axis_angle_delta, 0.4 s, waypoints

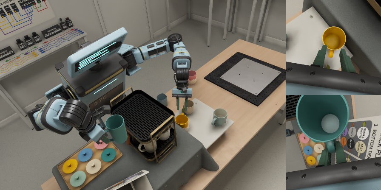R 562 -233 565, 0 24 -97, 100 0 0, 12. L 496 270 260, 30 -40 -86, -80 -60 0, 34. Base. Camera 1087 -344 1237, -61 38 -69, 65 74 -16

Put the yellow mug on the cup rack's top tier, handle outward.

right position: 0.4 0.4 -5.2; rotation: -0.09 -0.01 1.00 1.0; gripper: 0.0
left position: 0.0 -0.1 0.0
base: 0.0 0.0 0.0
